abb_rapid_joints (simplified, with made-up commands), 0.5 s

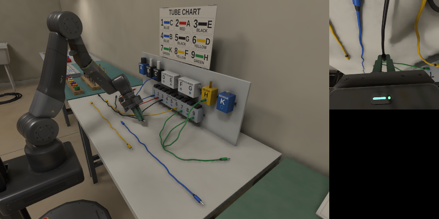R joints -17 34 108 -50 48 124, 520 -36 924, 20 -54 -82, 94 34 0, 11. Torso joints 428. Base. Camera 106 -821 1422, 53 72 -45, 81 -59 1
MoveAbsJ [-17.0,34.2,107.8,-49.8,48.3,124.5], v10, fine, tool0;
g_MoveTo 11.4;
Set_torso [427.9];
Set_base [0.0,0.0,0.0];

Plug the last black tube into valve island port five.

MoveAbsJ [-13.8,34.2,104.7,-56.4,37.2,107.0], v150, fine, tool0;
g_MoveTo 0.3;
Set_base [-0.1,0.0,0.0];
